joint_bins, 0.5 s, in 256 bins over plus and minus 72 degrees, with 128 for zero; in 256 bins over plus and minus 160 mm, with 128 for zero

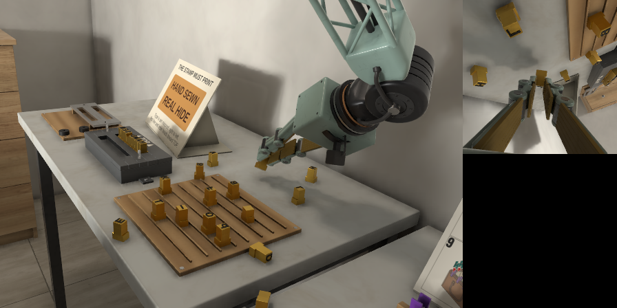R joints 10 68 68 58 69 79, 999 103 55, 2 80 -60, -84 34 43, 15. Torso joints 148. Camera 450 -512 369, 55 75 -36, 82 -57 6

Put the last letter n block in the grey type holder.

130 126 157 183 118 55 0 128
